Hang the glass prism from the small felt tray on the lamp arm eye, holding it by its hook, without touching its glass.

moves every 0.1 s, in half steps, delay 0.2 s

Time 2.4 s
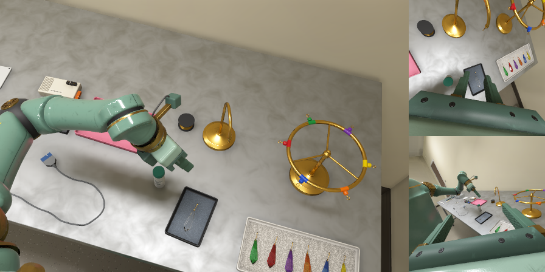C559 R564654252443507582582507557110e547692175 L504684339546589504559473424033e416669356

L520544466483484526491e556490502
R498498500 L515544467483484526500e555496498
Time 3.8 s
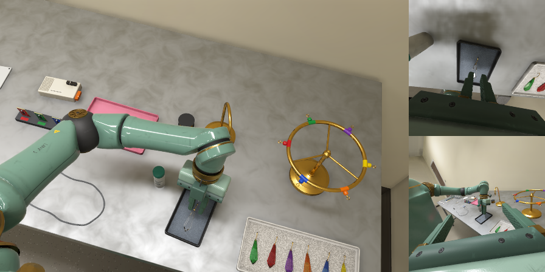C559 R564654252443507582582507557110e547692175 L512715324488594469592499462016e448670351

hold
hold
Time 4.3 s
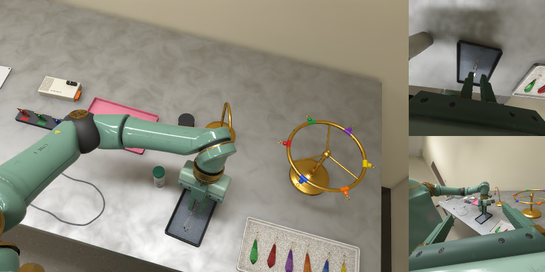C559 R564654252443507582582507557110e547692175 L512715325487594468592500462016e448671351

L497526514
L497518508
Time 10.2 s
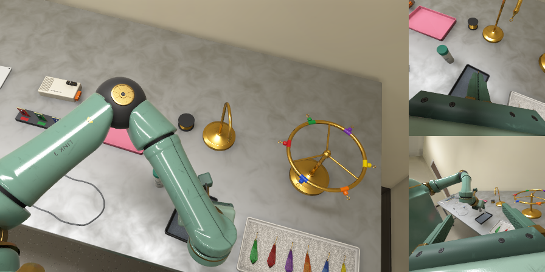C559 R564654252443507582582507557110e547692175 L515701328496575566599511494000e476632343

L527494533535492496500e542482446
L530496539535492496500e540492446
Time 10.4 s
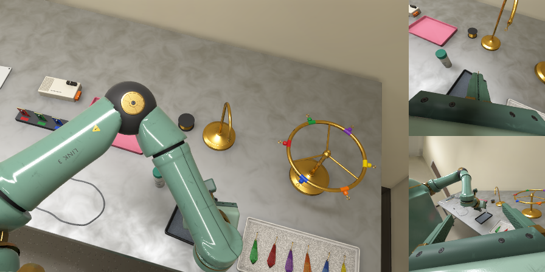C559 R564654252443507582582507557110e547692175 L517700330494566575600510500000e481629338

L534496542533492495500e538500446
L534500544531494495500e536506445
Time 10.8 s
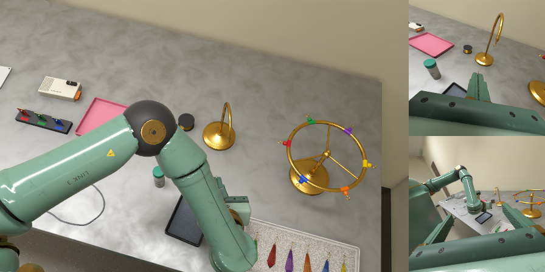C559 R564654252443507582582507557110e547692175 L524699339490545589600505508000e489627326

L525502531518496498500
L518504524512498499500
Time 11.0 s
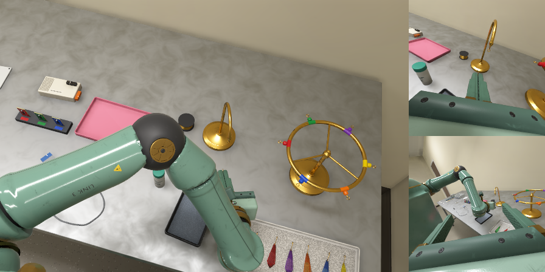C559 R564654252443507582582507557110e547692175 L527699344489535593599503511000e492628321

L512504517508500499500
L507500509
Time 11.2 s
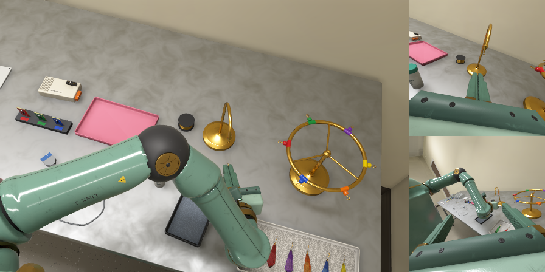C559 R564654252443507582582507557110e547692175 L530700347487528595599501514000e494631318

hold
L498500500500500500500
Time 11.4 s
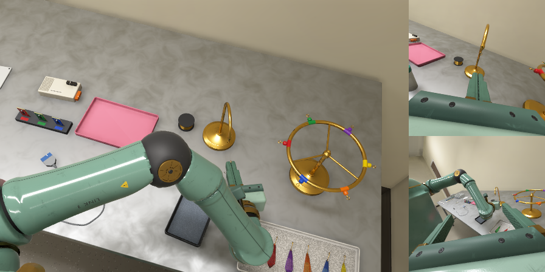C559 R564654252443507582582507557110e547692175 L532700349486525596599500514000e495633317

hold
hold
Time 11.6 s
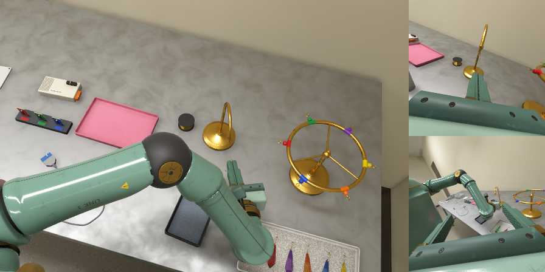C559 R564654252443507582582507557110e547692175 L532700350487524596599500514000e495633317

hold
hold
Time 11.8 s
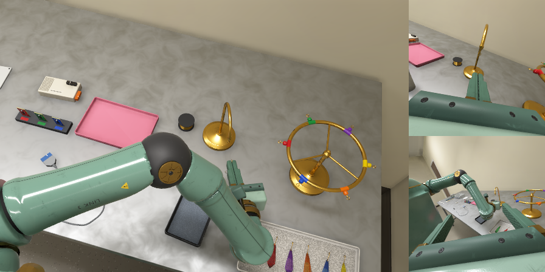C559 R564654252443507582582507557110e547692175 L532700350487524596599500514000e495633317

L498492502
L495486508
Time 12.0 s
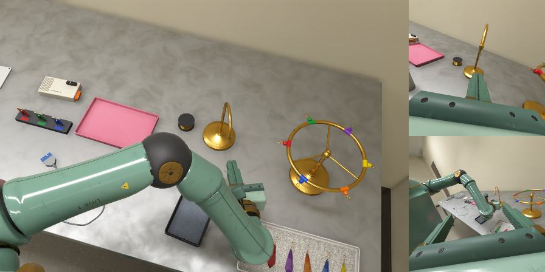C559 R564654252443507582582507557110e547692175 L532700350487524596599500514000e495633317

L493482511
L493478513
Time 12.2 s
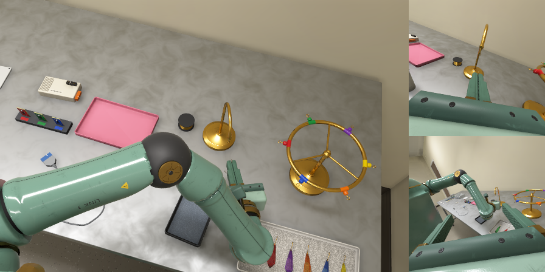C559 R564654252443507582582507557110e547692175 L532700350487524596599500514000e495633317

L492480515
L492484517
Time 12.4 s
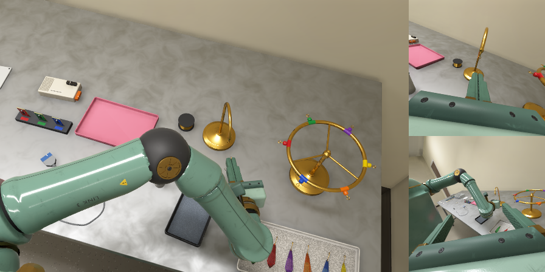C559 R564654252443507582582507557110e547692175 L531698351487524596599500514000e494631318

L494490516
L497494512502498502500
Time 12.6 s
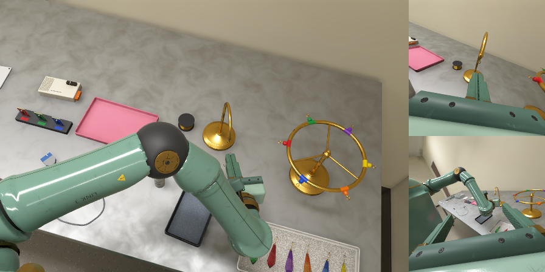C559 R564654252443507582582507557110e547692175 L531696353487524596599500514000e493629320

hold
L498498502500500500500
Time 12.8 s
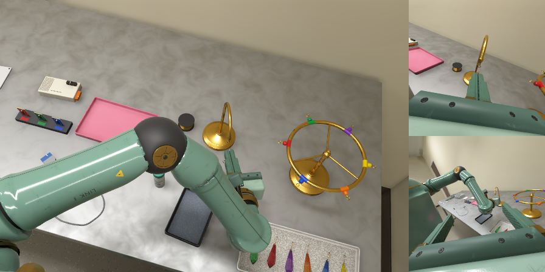C559 R564654252443507582582507557110e547692175 L530695355487524596599500514000e492628321

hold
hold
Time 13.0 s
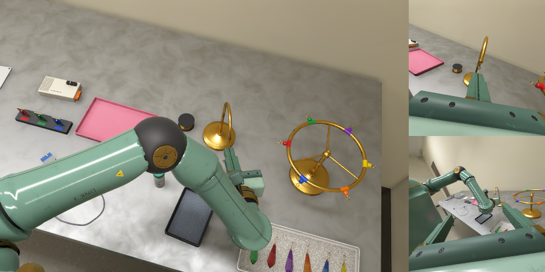C559 R564654252443507582582507557110e547692175 L530694355486524596599501515000e492628321

hold
hold
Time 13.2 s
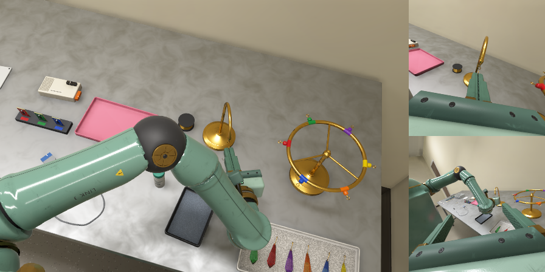C559 R564654252443507582582507557110e547692175 L530694356486524596599500514001e492628321

hold
hold
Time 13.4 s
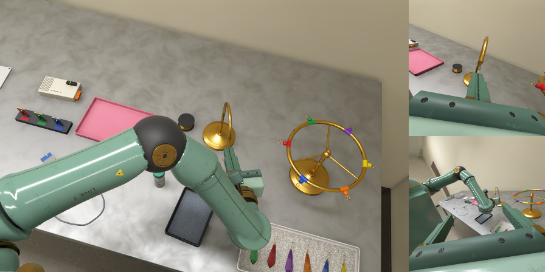C559 R564654252443507582582507557110e547692175 L530694356486524596599500514001e492628321

hold
hold
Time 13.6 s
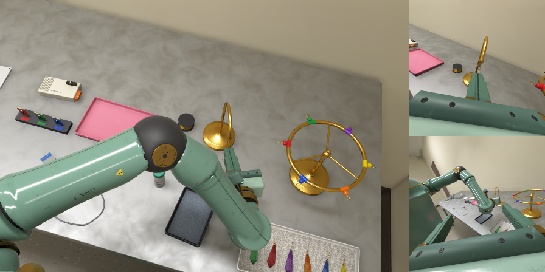C559 R564654252443507582582507557110e547692175 L530694356486524596599500514001e492628321

hold
L500496502
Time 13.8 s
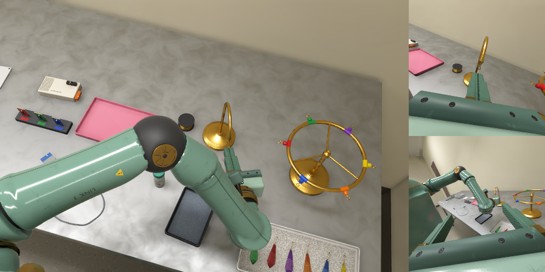C559 R564654252443507582582507557110e547692175 L530694356486524596599500514001e492628321

L499494506
L499494508
L501496508
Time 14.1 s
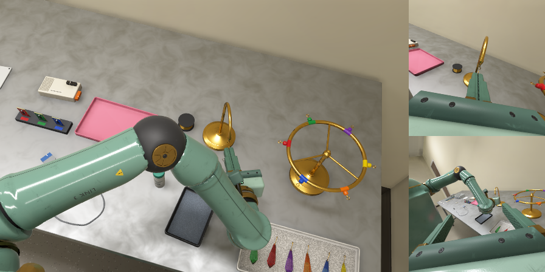C559 R564654252443507582582507557110e547692175 L530694356486524596599500514001e492628321

L499498506
L498500504
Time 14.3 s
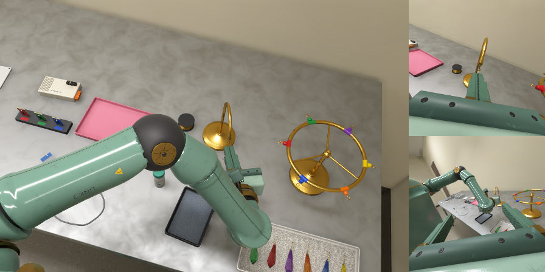C559 R564654252443507582582507557110e547692175 L530694357486524596599500514001e492627322

L498502504
L499504506
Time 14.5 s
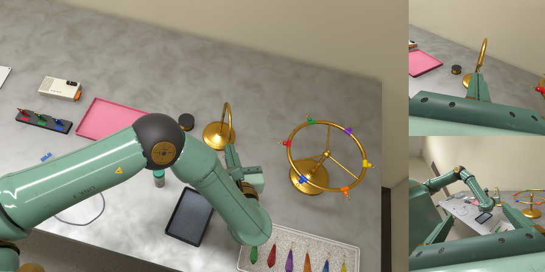C559 R564654252443507582582507557110e547692175 L530694357486524596599500514001e492627322

L499504506
L498502504
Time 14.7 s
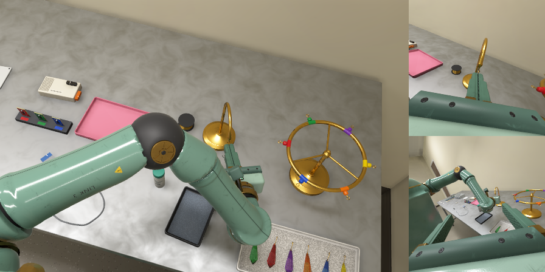C559 R564654252443507582582507557110e547692175 L530694358486524596599500514001e492628323

L498502502498500500500
L498502502
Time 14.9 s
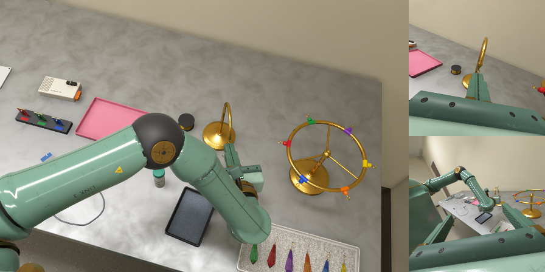C559 R564654252443507582582507557110e547692175 L530694359486524596599500514001e491628323

L498502500496500500500
L498502500496500500500
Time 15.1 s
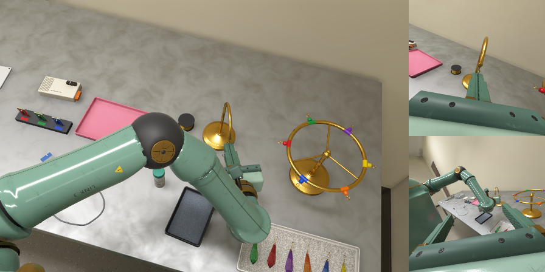C559 R564654252443507582582507557110e547692175 L530695359486524596599500514001e491628323

L500500500496500500500
hold
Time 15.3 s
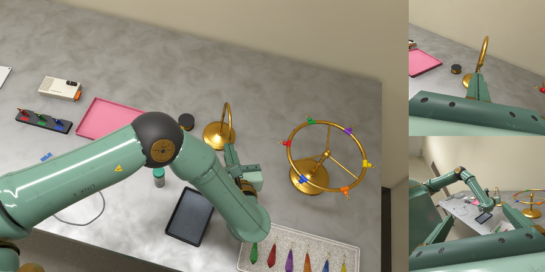C559 R564654252443507582582507557110e547692175 L530695359486526596599500514001e491628324

hold
hold
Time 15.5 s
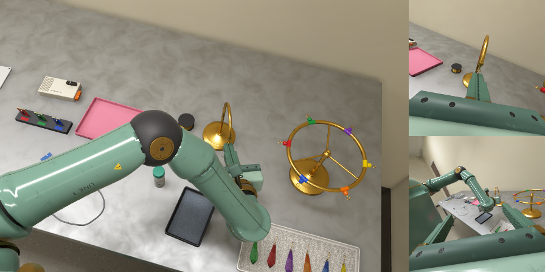C559 R564654252443507582582507557110e547692175 L530695359486527595599501514001e491628324

L498500498500500498530
hold
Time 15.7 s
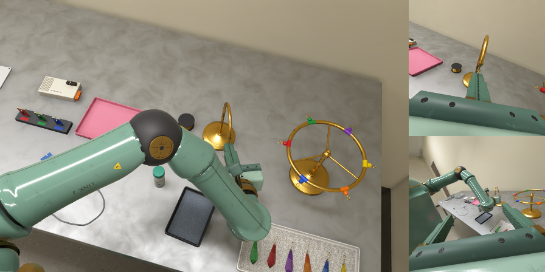C559 R564654252443507582582507557110e547692175 L530695359486527595599501514001e491628324

hold
hold
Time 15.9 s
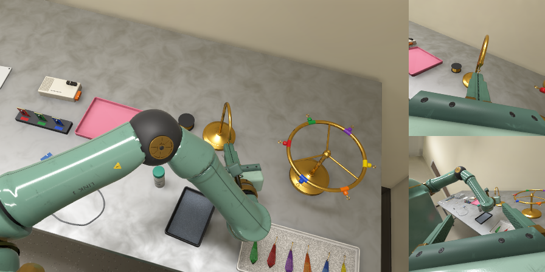C559 R564654252443507582582507557110e547692175 L530695359486527595599500514015e491628324

L501496490
L503490472
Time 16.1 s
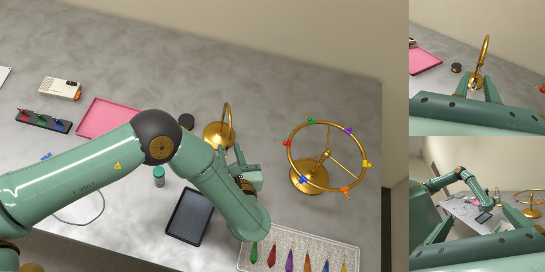C559 R564654252443507582582507557110e547692175 L530695359486527595599500514031e491628324

L507484450
L509480435
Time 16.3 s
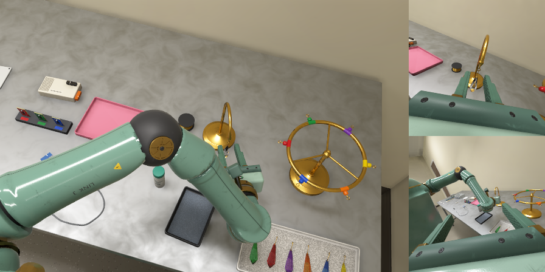C559 R564654253443507582582507557110e547692175 L530695357486527595599500514031e491628324

L510478427
L510478425
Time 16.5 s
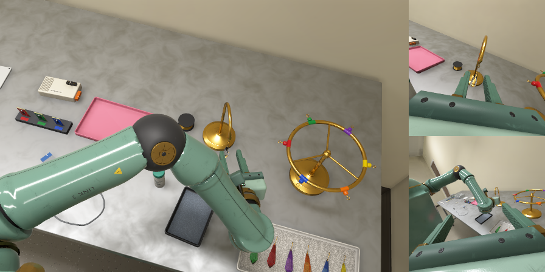C559 R564654252443507582582507557110e547692175 L531693351487527595599500514031e492627321

L509480433
L508482443
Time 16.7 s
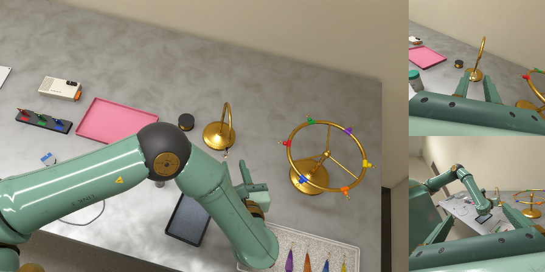C559 R564654252443507582582507557110e547692175 L532691343487527595599500514031e494625316

L504488462
L502494484
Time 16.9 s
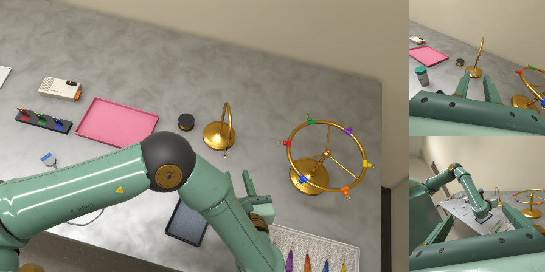C559 R564654252443507582582507557110e547692175 L533689336487527595599500514031e496623311

hold
L498500500
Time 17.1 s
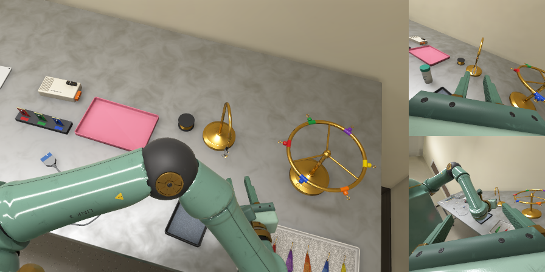C559 R564654252443507582582507557110e547692175 L534688333486527595599500514031e497622308

hold
hold
hold
